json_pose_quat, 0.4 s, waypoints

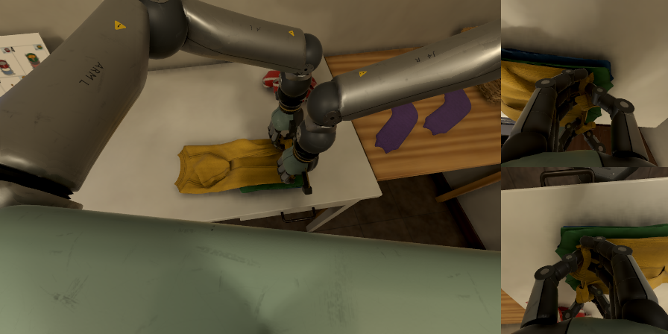R 397 -92 886, 7 4 -100, -26 97 2, 4, tips 0 -9 143, 23 3 144, 0 13 147, -23 6 145. L 514 -62 884, -9 -2 -100, 27 -96 -1, 3, tips 0 9 143, 23 -5 145, 0 -12 147, -23 -7 145. Base. Head 6 64. Camera 116 6 1495, 43 4 -90, 10 -100 0
{"right": {"position": [0.397, -0.092, 0.886], "rotation": [0.036, -0.129, 0.991, 0.017], "gripper": 0.004, "thumb": [0.000, -0.009, 0.143], "index": [0.023, 0.003, 0.144], "middle": [0.000, 0.013, 0.147], "ring": [-0.023, 0.006, 0.145]}, "left": {"position": [0.514, -0.062, 0.884], "rotation": [0.002, 0.990, 0.135, -0.045], "gripper": 0.003, "thumb": [0.000, 0.009, 0.143], "index": [0.023, -0.005, 0.145], "middle": [0.000, -0.012, 0.147], "ring": [-0.023, -0.007, 0.145]}, "base": [0.000, 0.000, 0.000], "head": [0.098, 1.122]}

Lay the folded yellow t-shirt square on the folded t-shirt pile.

{"right": {"position": [0.393, -0.094, 0.894], "gripper": 0.000, "thumb": [0.000, 0.001, 0.139], "middle": [0.000, 0.002, 0.143], "ring": [-0.023, 0.002, 0.144]}, "left": {"position": [0.510, -0.064, 0.892], "rotation": [0.004, 0.990, 0.136, -0.044], "gripper": 0.000, "thumb": [0.000, 0.000, 0.139], "index": [0.023, -0.004, 0.144], "middle": [0.000, -0.002, 0.144], "ring": [-0.023, -0.003, 0.144]}}
